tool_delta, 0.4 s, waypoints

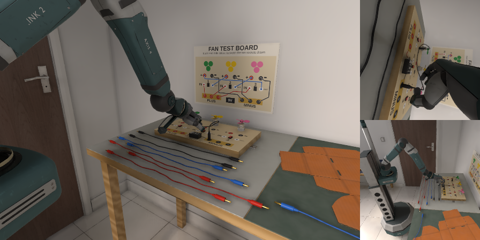R 80 283 779, 75 65 9, -8 -6 100, 13, tips 17 27 107, 17 67 108, 6 43 73. Base. Camera 364, -1 31 95, 100 3 0

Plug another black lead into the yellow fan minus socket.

R450474474509519519499t500500500i500500500m500500500 B500500500
